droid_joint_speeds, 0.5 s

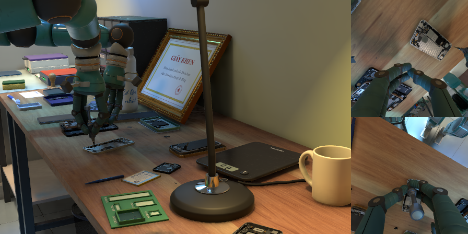R joints 120 57 -95 104 98 -73 -50, 498 -116 72, 0 0 -100, -50 87 0, 3, tips 0 -10 145, 12 8 146, -12 12 145. L joints 108 27 -70 46 -81 95 -95, 581 20 56, -28 -12 -95, -70 -65 29, 0, tips 0 4 145, 12 -4 146, -12 -5 146. Torso joints 383. Base. Camera 172 -1256 391, 43 87 -25, 90 -45 -2

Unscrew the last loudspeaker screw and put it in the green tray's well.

[0.08, -0.02, -0.10, 0.00, 0.04, 0.07, 1.92, 1.00, 0.000, 0.000, 0.000, 0.000, 0.000, 0.000, 0.000, 0.000, 0.000, 0.00, 0.00, 0.00, 0.00, 0.00, 0.00, 0.00, 1.00, 0.000, 0.000, 0.000, 0.000, 0.000, 0.000, 0.000, 0.000, 0.000, 0.000, 0.000, 0.000, 0.000]
